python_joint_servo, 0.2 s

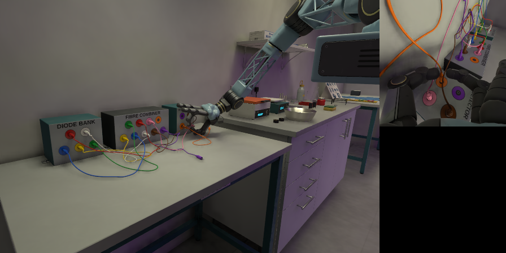R joints 53 79 33 86 -135 -39 25, 787 -152 51, 47 73 -50, 6 54 84, 13, tips 0 -19 158, 30 125 157, 0 17 160, -30 125 157. Torso joints 709. Camera 68 702 330, 62 -74 -24, -76 -65 2
arm.servo_j([0.933, 1.384, 0.569, 1.506, -2.359, -0.681, 0.438])
arm.gripper.move(0.013)
arm.move_thumb(0.000, -0.019, 0.158)
arm.move_index(0.030, 0.125, 0.157)
arm.move_middle(0.000, 0.017, 0.160)
arm.move_ring(-0.030, 0.125, 0.157)
torso.move(0.709)

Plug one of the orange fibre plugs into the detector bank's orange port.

arm.servo_j([0.954, 1.387, 0.590, 1.527, -2.370, -0.651, 0.427])
arm.gripper.move(0.012)
arm.move_thumb(0.000, -0.019, 0.157)
torso.move(0.707)
